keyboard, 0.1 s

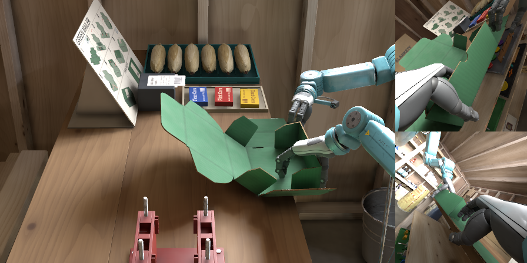R 276 762 1378, -31 68 -67, -28 -73 -62, 44, tips 15 17 124, 21 76 125, 4 77 125. L 257 761 1146, -9 99 4, 89 10 -44, 83, tips 16 4 125, 21 -95 125, 4 -94 124. Base. Camera 772, 0 48 88, 100 0 0

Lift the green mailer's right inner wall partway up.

R> a6 f1 s1 x1 L> x1
